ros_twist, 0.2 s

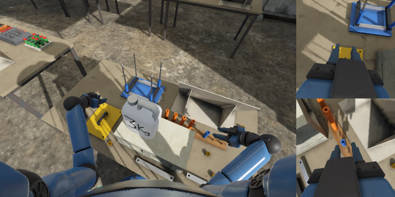R 377 -383 125, 50 43 -76, 70 -71 6, 38. L 590 291 148, 64 -28 -71, -46 -89 -7, 38. Base. Head 0 54. Camera 103 0 830, 58 0 -81, 0 -100 0

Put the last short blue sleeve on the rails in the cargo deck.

right_twist: {linear: {x: -0.001, y: 0.017, z: -0.075}, angular: {x: 0.15, y: 0.10, z: 0.23}}
right_gripper: {position: 0.038}
left_twist: {linear: {x: 0.000, y: 0.000, z: 0.000}, angular: {x: 0.00, y: 0.00, z: 0.00}}
left_gripper: {position: 0.038}
cmd_vel: {linear: {x: 0.000, y: 0.000}, angular: {z: 0.00}}
head: {pan: 0.00, tilt: 0.00}
